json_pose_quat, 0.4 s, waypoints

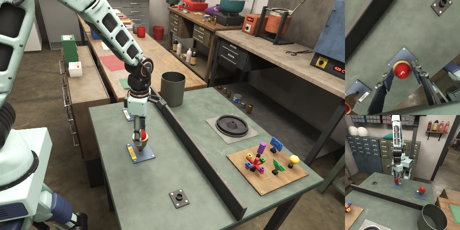R 405 148 89, 0 1 -100, -36 -93 -1, 57. Base. Camera 316 -476 635, 26 77 -58, 96 -27 8
{"arm": {"position": [0.405, 0.148, 0.089], "rotation": [0.003, -0.983, 0.183, -0.001], "gripper": 0.057}, "base": [0.000, 0.000, 0.000]}

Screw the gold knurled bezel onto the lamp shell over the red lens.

{"arm": {"position": [0.405, 0.148, 0.087], "rotation": [0.004, -0.806, 0.592, 0.000], "gripper": 0.051}}
